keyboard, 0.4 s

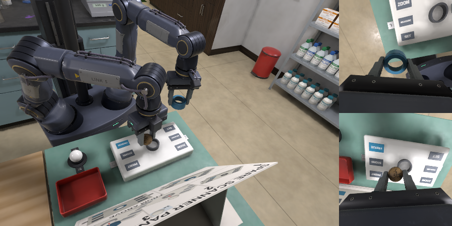R -11 502 394, 0 100 0, 74 0 67, 36. L 94 477 560, -1 100 0, -98 -1 -20, 56. Base. Camera 597, 9 69 72, 99 -12 0

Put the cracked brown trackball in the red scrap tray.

R> a66 r6 s57 x6 L> x10
